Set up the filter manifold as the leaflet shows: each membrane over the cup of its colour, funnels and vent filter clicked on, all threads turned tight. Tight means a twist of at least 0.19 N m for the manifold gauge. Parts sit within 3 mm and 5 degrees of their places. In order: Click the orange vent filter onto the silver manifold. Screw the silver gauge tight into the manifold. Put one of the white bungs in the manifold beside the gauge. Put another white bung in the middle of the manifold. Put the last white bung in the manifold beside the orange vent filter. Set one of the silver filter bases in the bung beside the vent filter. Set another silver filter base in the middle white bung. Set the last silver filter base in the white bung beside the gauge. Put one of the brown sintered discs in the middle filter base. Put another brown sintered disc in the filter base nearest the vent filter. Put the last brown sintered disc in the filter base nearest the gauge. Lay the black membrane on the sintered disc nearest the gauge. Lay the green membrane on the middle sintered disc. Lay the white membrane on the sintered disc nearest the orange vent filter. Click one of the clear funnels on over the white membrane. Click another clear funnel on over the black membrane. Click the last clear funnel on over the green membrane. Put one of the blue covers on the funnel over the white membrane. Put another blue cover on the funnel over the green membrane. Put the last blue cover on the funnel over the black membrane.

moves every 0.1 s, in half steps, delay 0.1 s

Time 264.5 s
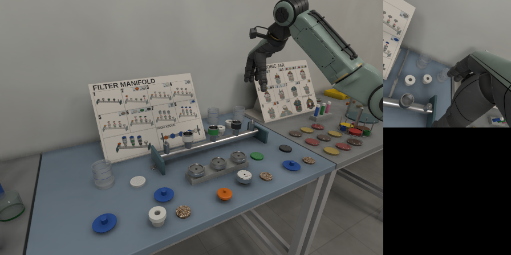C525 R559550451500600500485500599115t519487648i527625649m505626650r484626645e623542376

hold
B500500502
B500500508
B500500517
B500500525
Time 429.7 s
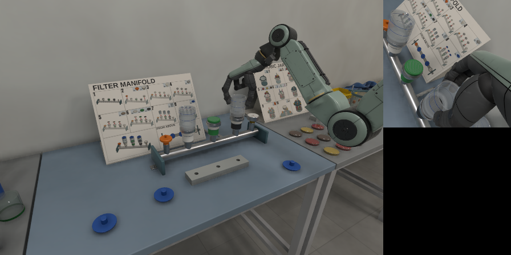C525 R545569454500600500413500550050t519521648i531591650m508590650r486551568e611564386

R500508500
R500506500
hold
hold
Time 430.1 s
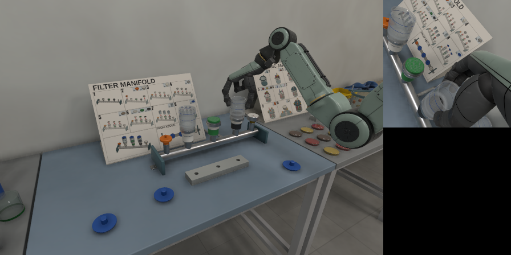C525 R545571454500600500413500550050t518521648i531590650m508590649r486551568e611565385

R500510500t504531493i499484497m499486496
R500516500t505541488i498479495m499481494
R499522498t505543487i498478495m499480494
R499528498t505544487i498477495m500479494
R500534500
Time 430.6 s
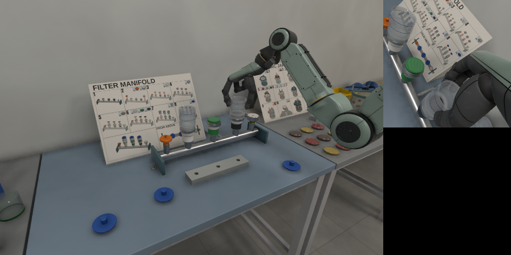C525 R545571454499600501413499550049t518521648i531590650m507589649r486551568e612565384

R500538500i497477495
hold
hold
R499528498t502523495i499488498m500489497
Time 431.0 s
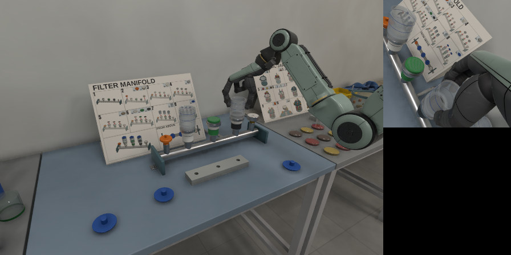C525 R546572454499600501413498550049t518521648i532590650m508590649r486551568e612565384

R499518498t501500500i501500500m500499500
R499510498t500499500m500501500
R499502498i500501500
R499498498t500501500m500501500
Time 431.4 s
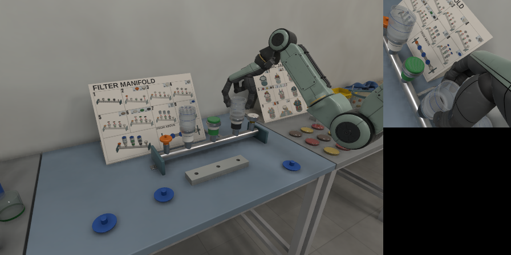C525 R545572454500600500413500550052t518519648i533591650m508591649r486551568e612565384

R502496499t500501500i499502500m500501500
R500496500t501497500i500505500m500505500r500500501
R500496500t501493500i499509500m500509500r500498505
R500496500t501491500i499509500m500510500r500499506
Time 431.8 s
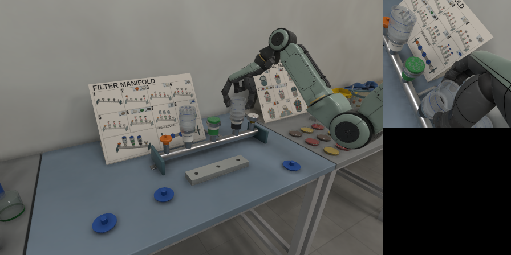C525 R546572454500600500413500550056t518518648i532593650m508593649r486552568e612565385

R500494500t501495500i499505500m500505500r500499506
R500480500t500499500i499501500r500499506
R500464500t500501500i500499500r500499505
R501448506r500499504
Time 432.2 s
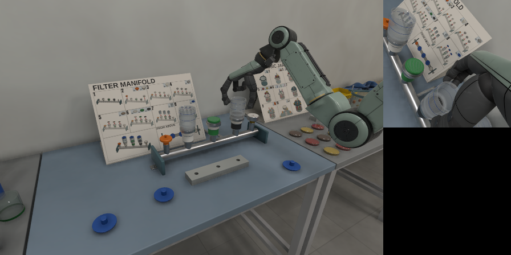C525 R545569454500600500413500550071t519511648i531601650m508602649r487550575e611564386

R503442517
R512470547
R519504577
R522524590
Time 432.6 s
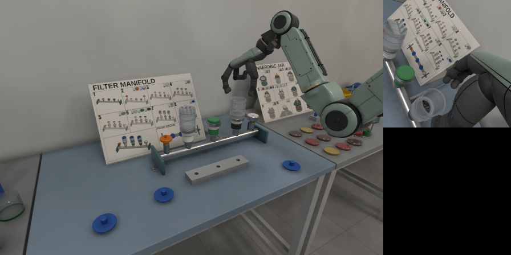C525 R547559459500600500413500550070t519511648i531601650m508601649r487549579e608560393

R522532590500502500500
R522534587
R522532587
R521534588
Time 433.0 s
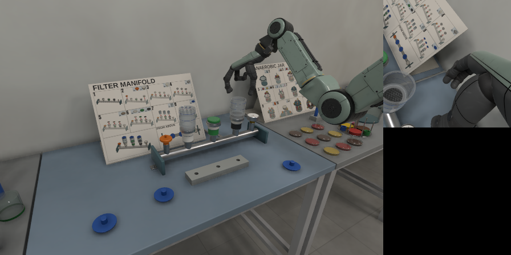C525 R552566478500600499414501550070t519511648i531601650m508601649r487549579e610555402

R521538588
R521542585
R519544582503502501500
R518542573
